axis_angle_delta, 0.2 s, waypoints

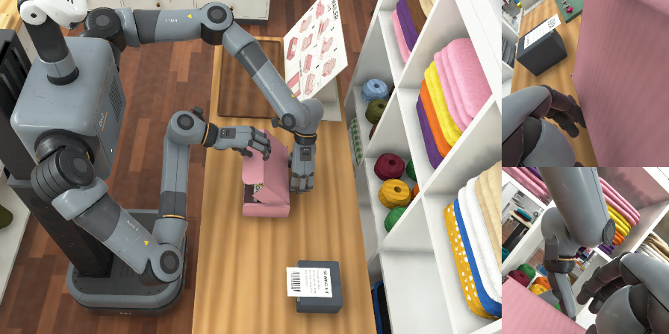R 499 0 1010, 57 -2 -82, 82 -3 57, 35, tips 17 22 123, 26 73 125, 6 73 125, -15 73 121. L 617 5 875, -8 11 -99, -11 99 12, 64, tips 17 -6 124, 27 -87 124, 6 -87 125, -16 -87 121. Base. Camera 439 -703 1991, 4 55 -83, 100 1 5

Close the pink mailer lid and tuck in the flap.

right position: -0.5 0.0 -1.7; rotation: -0.74 0.37 -0.57 0.1; gripper: 3.7; thumb: 0.0 -0.2 0.0; index: 0.0 -0.1 0.0; middle: 0.0 0.0 0.0; ring: 0.0 0.0 0.0
left position: 0.0 0.0 0.0; gripper: 6.4; thumb: 0.0 -0.1 0.0; index: 0.0 0.1 0.0; middle: 0.0 0.1 0.0; ring: 0.0 0.0 0.0
base: 0.0 0.0 0.0
